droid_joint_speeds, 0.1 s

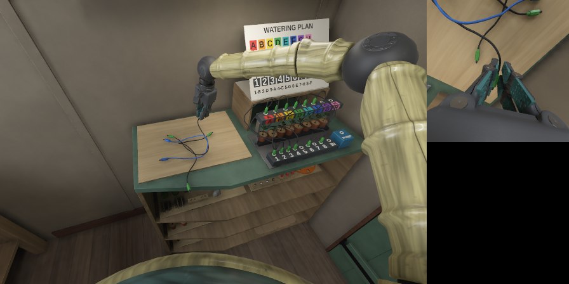R joints 108 4 63 76 114 60 -81, 830 205 996, 10 17 -98, 56 81 20, 10. Torso joints 667. Base. Camera 131 16 1519, 70 14 -70, 20 -98 0

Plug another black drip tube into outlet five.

[0.25, 0.14, 0.01, 0.36, -0.07, -0.35, 0.89, 0.95, 0.001, 0.000, 0.000, 0.00]
